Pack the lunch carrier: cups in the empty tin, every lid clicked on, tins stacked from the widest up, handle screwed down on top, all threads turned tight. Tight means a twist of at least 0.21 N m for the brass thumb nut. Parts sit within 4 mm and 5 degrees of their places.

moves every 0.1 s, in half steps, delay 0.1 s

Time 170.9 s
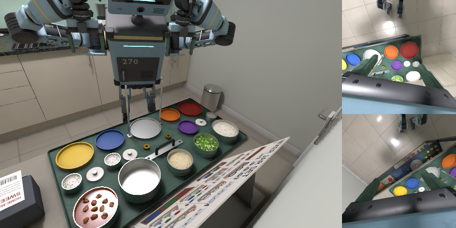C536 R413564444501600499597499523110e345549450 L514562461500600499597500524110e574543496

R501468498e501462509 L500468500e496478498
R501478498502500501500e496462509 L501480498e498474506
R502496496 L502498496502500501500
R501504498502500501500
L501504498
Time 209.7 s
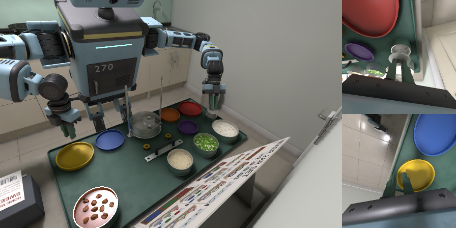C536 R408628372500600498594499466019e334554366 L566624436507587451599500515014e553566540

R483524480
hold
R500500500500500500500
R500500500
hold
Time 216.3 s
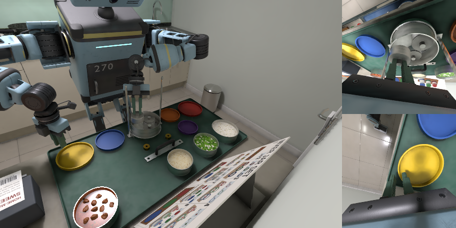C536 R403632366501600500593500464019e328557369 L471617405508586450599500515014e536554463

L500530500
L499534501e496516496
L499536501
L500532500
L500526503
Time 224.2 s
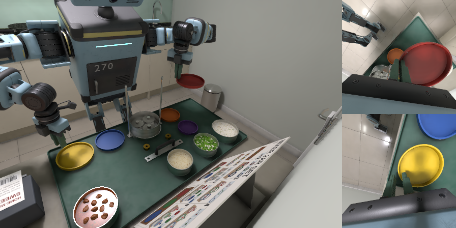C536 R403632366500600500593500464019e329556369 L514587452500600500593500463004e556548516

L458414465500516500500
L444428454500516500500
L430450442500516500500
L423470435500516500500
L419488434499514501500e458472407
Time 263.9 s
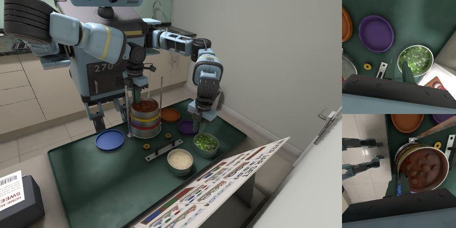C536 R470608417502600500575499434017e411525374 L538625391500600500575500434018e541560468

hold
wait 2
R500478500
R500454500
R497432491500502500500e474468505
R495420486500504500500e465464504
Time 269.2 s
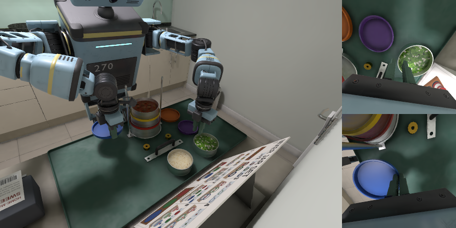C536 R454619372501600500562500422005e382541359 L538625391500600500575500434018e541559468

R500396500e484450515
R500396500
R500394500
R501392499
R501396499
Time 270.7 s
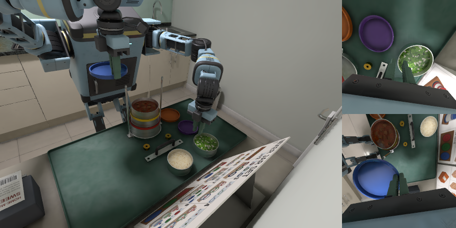C536 R463561379500600500562500422005e385515371 L538625391500600500575500434018e541559468

R571500554e573486532
R564500549e565492529
R554500542e553496526
R543502533
R534502526
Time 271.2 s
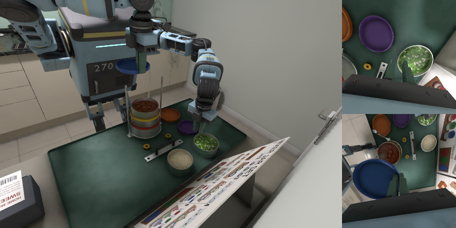C536 R480561392500600500562500422005e403512378 L538625391500600500575500434018e541559468

R529504522
R525514520
R517528514
R507542504
R500548500
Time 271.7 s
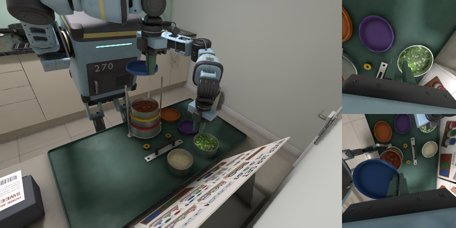C536 R487565397500600500562500422005e411514382 L538625391500600500575500434018e541559468

R499548499
R499548499
R500548500e503514492
R499548501e502512493
R499548501
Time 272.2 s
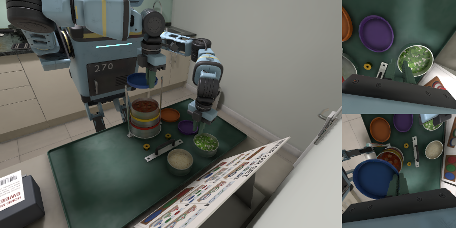C536 R487578397500600500562500422005e412518379 L538625391500600500575500434018e541559468

R500548500
R500546500
R500544500
R500542500
R500536500
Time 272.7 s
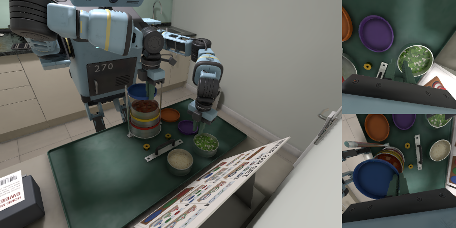C536 R487591397500600500562500422005e413523376 L538625391500600500575500434018e541560468

R500528500
R499514501
R500504500
hold
hold
R506512497
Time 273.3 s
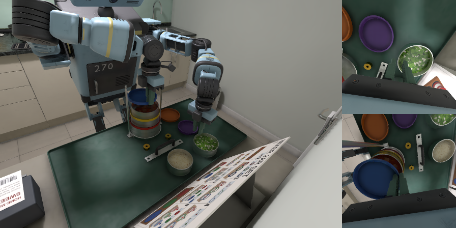C536 R487596397500600500562500422005e414526375 L538625391500600500575500434018e541560468

R513524493503500500500
R516528493
R513524493
R506518497
R501512499
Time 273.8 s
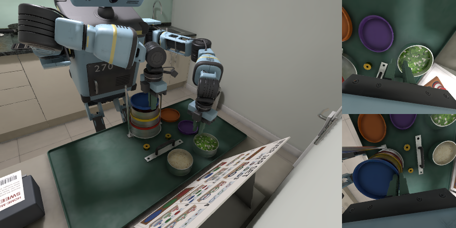C536 R489601396500600501562501422005e417530375 L538625391500600500575500434018e541560468

R500508500
R500510500e503498503
R500508500
R500506500500500500511
hold
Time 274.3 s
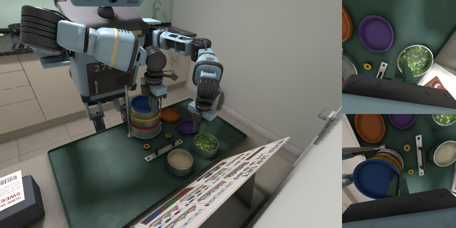C536 R490604396500600501562501422005e417530375 L538625391500600500575500434018e541559468

hold
hold
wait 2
R500480500
R499460501
R493466510500508500500
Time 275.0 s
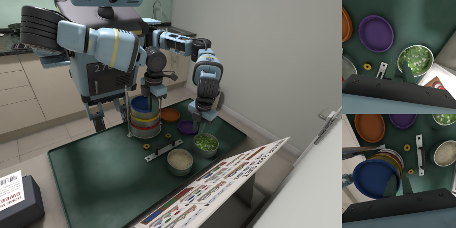C536 R490603396500600501562501422016e417530375 L538625391500600500575500434018e541560468

R486486520500516500500
R478496524500522500500
R477496528500524500484
R474502531500524500500
R475506529499524501500
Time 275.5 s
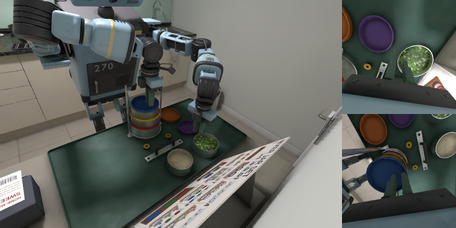C536 R486598401500600501550501413007e414525376 L538625391500600500575500434018e541559468

R477508528500522500500
R478508527500522500500
R484510518500520500500e497488506
R493514510500516500500e503490509
R496512504500510500500e504498504
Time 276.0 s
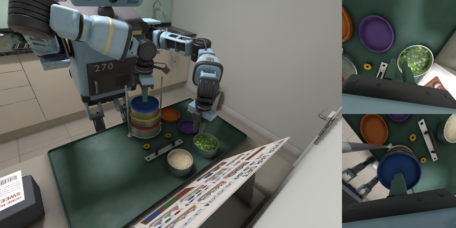C536 R480600408500600500531500405000e413521377 L538625391500600500575500434018e541559468

R497508503500508500500e504502501
R499512501e504502501
R499520501e506506500
R500520500
R499516499
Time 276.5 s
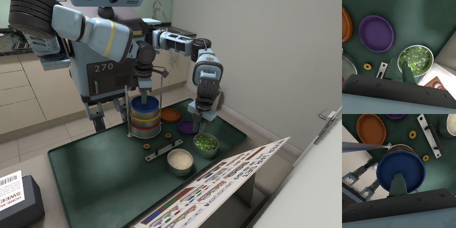C536 R479604408500600500525500403000e414522378 L538625391500600500575500434018e541560468

R497522500
R496530499
R496530499
hold
hold
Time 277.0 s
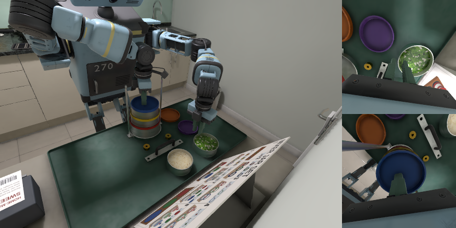C536 R479605408501600500525499403000e414522377 L538625391500600500575500434018e541560468

hold
L501514496
L500528494
L499536496
L500532497
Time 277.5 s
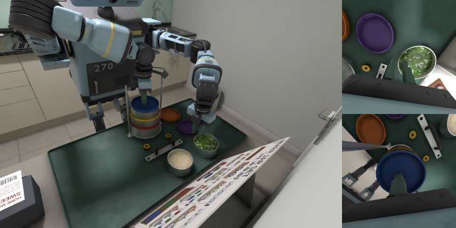C536 R479605408501600500525500403000e414522377 L538629391500600500575500434018e541561468

L503522497
L503510497
hold
hold
L501500499500500500482
hold
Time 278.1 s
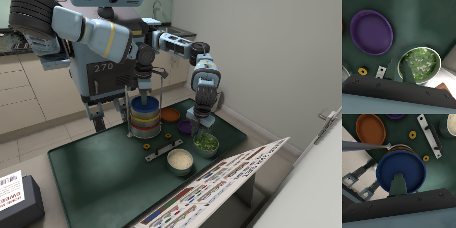C536 R479605408501600500525500403000e414522377 L538633391500600500575500434018e540564467

hold
hold
hold
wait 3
L501500496
hold
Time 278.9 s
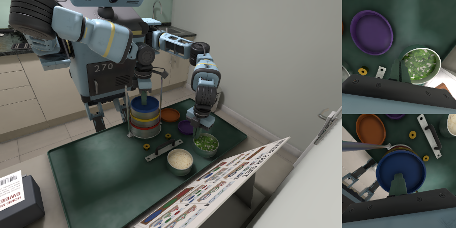C536 R479605408501600500525500403000e414522377 L538633391500600500575500434003e540564467

hold
hold
R497508500
R497490500
R500474500
R501458501
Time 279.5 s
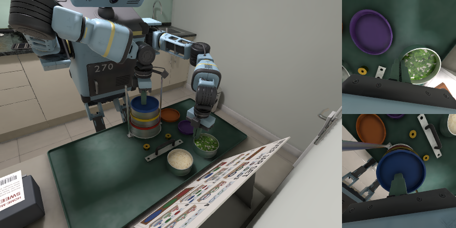C536 R479603408500600500525500403000e413522377 L538633390500600500575500434003e540564467

R501444501
R500428500 L500502500
R501410499
R500402494e480462517 L500496500
R499408476500498500500 L500468500
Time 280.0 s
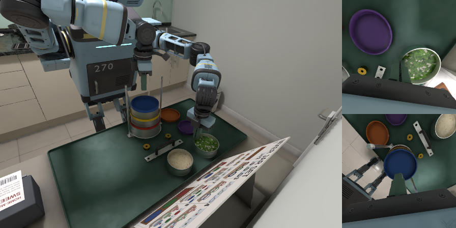C536 R479584408501600500525500403000e409515379 L538633390500600500575500434003e540564467

R497426450501494496518 L499434501e504460504
R493466424503492492500 L489408503e506446509
R490504406503490489500 L477398505e505446511
R490536404504488490500 L459404512e504450510
R492554411504488490500 L447410517e503450514
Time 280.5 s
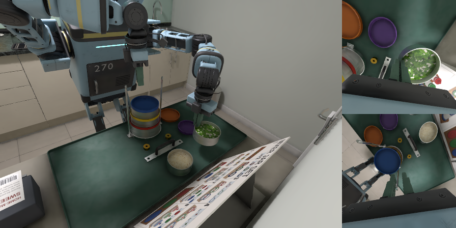C536 R477573391507600502532500405018e399514375 L535612392500600500575500434003e541554469

R494570422503490492500 L440414522e500452511
R494578428503492492500 L436416523e497452511
R494582431503492492500 L433418523
R495580432503492492500 L433418523
R494584433503492492500 L433418523
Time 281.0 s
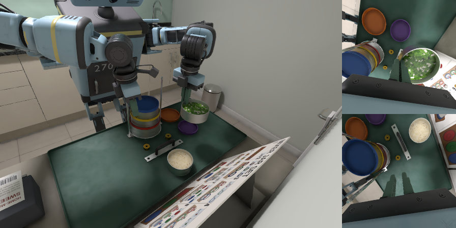C536 R476593370514599507540500408018e391528365 L518589398500600500575500434003e541541472

R494582433503492492500 L435418522
R494582436503492492500 L433416523e480452500
R494580439503492492500 L430418523e476450498
R495572455503494494500 L426424524e473450498
R498558472 L420436527e473456498
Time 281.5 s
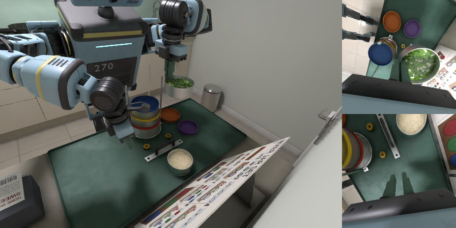C536 R474615352521597511547500412018e388544359 L500568404500600500575500434003e536529472

R502530487499498499500 L413450531e473462495
L406470535e472468491
L403490535e472474488
L408512531499500501500e475486483
L437552522e490506484
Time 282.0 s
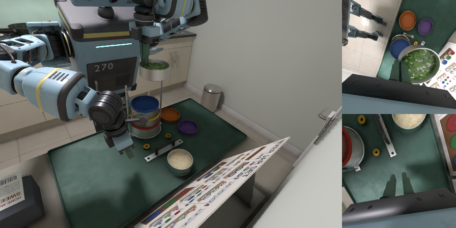C536 R474620350521597512548500412018e389549358 L476559414501600500575500433003e528519470

R500500500 L470586509
L494604503
L501602501500500500500
L501586501e510536487
L499564501e504524490
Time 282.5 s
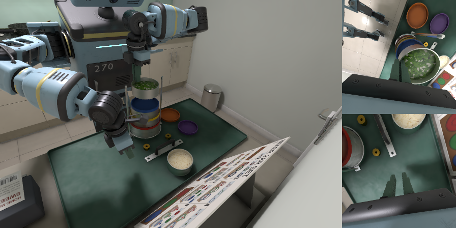C536 R474620350521597511548500412018e388549358 L470583416500600500575500434003e530527465

L499532501
L500510500
hold
L500498500
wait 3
L500498503
hold
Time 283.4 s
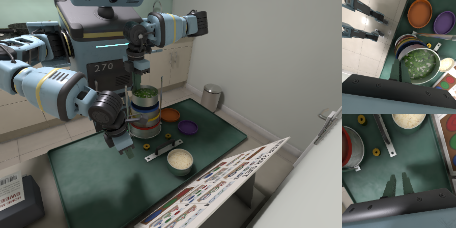C536 R474620350521597511548500412018e388549358 L469589416500600500575500434003e531531464

hold
hold
L499510501499500496500
L499522504497500494500
L500528503
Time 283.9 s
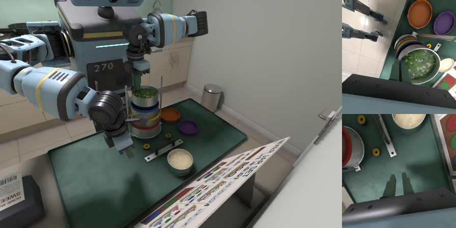C536 R474620350521597511548500412018e388549358 L469591416501600500575499434003e530531464

L500526500
L500520500
L500514500
hold
hold
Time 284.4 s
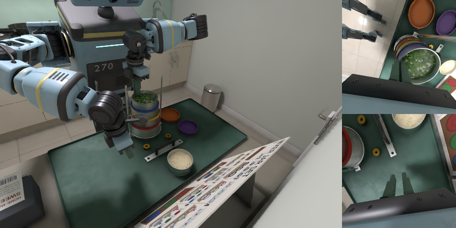C536 R474620350521597511548500412018e388549358 L469596416502600499575498434003e531534462

hold
L500498500
hold
hold
hold
L500500500500500500515
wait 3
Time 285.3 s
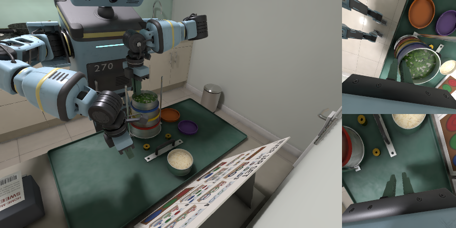C536 R474620350521597511548500412018e388549358 L469596416502600499575498434017e531534462

hold
hold
L500488500
L500476500
L500472500
L503474503500502500500
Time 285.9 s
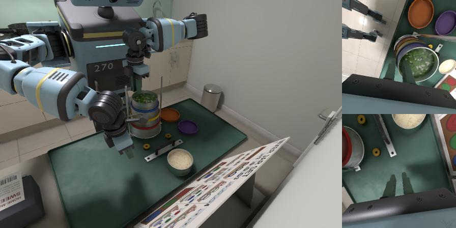C536 R474620350521597511548500412018e388549358 L469594416502600499575498434018e531533463

L517464514500510500500
L533454529500518500500
L549450542501526501500
L559452552501534501500e545492570
L564454555501536501500e547496577
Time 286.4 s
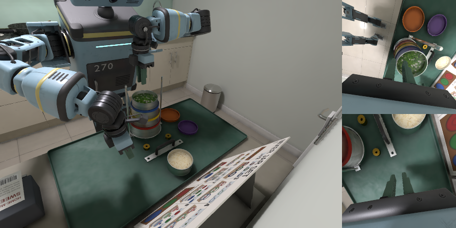C536 R474620350521597511548500412018e388549358 L476583422501600499566498425018e536530471

L564456558501536501500e543500579
L565458559500536500500
L568468559501536499500
L570480561503536500500
L568496559503536500500
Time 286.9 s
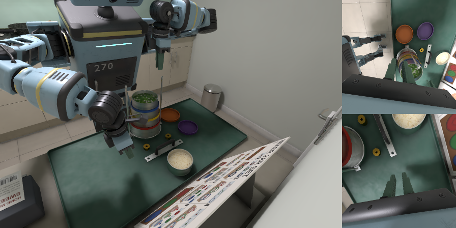C536 R474621350521597512548500412018e389549358 L493572438500600499537499407018e547531492

L557532550503530500500
L540568539501522499500
L521592522500512500500e516548537
L508600509e510546516
L501604501e508544506
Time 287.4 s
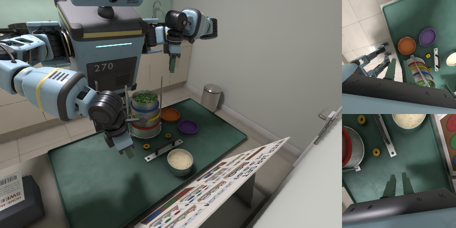C536 R474620350521597511548500412018e388549358 L507584449500600500514500401018e554543509

L500604500
L499606501
L499606501
L499604501
L499598501
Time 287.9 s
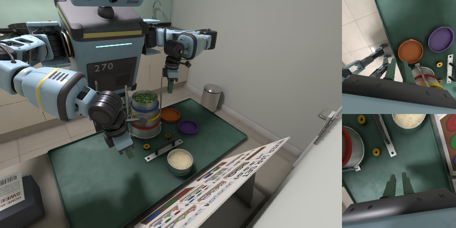C536 R474620350521597511548500412018e388549358 L507612449500600500515500401018e556557509

L499582501
L500562500e499524496
L500534500
hold
hold
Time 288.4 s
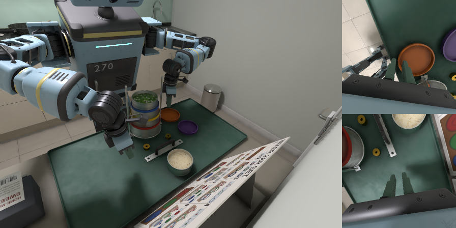C536 R474620350521597511548500412018e388549358 L507632449500600500515500401018e556566508

hold
hold
hold
L501500499
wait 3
L500514500
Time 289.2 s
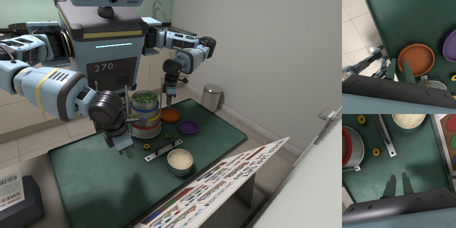C536 R474620350521597511548500412018e388549358 L507632449500600500515500401018e556566509

L503528500
L503534500
L501530501
L500518500500502500500
L500508500
